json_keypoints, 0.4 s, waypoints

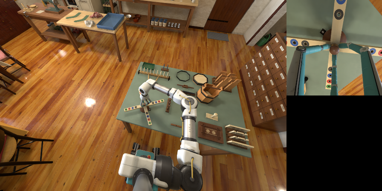R 547 101 904, 0 0 -100, -7 100 0, 27, tips 0 -20 199, 18 11 200, -16 10 200. Base. Camera 59 11 1907, 50 11 -86, 20 -98 0
{"arm": {"points": [546.6, 101.2, 1023.5, 548.6, 77.2, 903.6, 545.5, 124.5, 903.4], "thumb": [0.0, -20.3, 199.2], "index": [18.1, 10.8, 200.5], "middle": [-16.3, 9.6, 199.6]}, "base": [0.0, 0.0, 0.000]}

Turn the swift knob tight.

{"arm": {"points": [546.4, 99.6, 1023.6, 570.1, 84.4, 903.5, 523.2, 116.7, 903.7], "thumb": [0.0, -24.4, 199.3], "index": [22.5, 12.6, 199.1], "middle": [-21.4, 12.4, 199.6]}, "base": [0.0, -0.1, 0.000]}
